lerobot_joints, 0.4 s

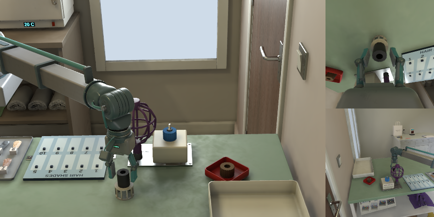R joints 50 96 269 269 0 -96 -123, 693 -755 72, 0 0 -100, -96 28 0, 53. Torso joints 520. Camera 861 -1924 899, -4 88 -47, 100 2 -3
{"j1.pos": 49.6, "j2.pos": 96.3, "j3.pos": 269.2, "j4.pos": 269.0, "j5.pos": 0.0, "j6.pos": -96.4, "j7.pos": -123.1, "grip.pos": 56, "t1.pos": 520.4}

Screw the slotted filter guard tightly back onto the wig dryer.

{"j1.pos": 49.6, "j2.pos": 96.3, "j3.pos": 269.1, "j4.pos": 268.9, "j5.pos": 0.0, "j6.pos": -96.4, "j7.pos": -123.0, "grip.pos": 8, "t1.pos": 520.4}
